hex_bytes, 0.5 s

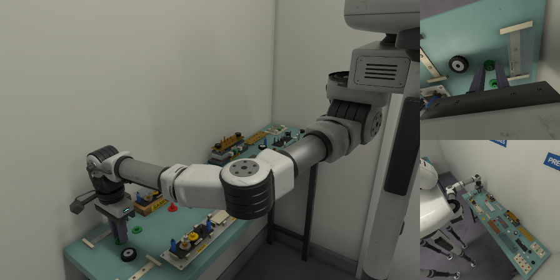R -268 526 619, 0 100 0, -78 0 63, 23. Base. Camera 1347, -2 39 92, 100 5 0

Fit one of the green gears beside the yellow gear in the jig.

8077F6807800800800FFF800800800
